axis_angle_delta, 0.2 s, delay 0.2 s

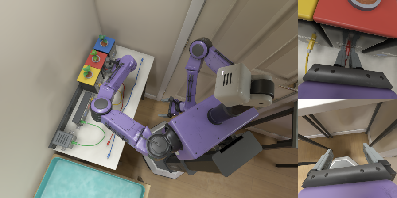R 264 27 818, 47 48 -74, 72 -70 0, 94. L 633 210 907, 48 43 -76, 67 -74 0, 18. Base. Camera 70 362 1967, 24 -24 -94, -52 -85 8

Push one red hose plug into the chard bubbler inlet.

right position: 0.0 0.0 0.0
left position: -0.3 -0.3 -1.1; rotation: 0.63 -0.78 -0.02 5.7
base: 0.0 0.0 0.0
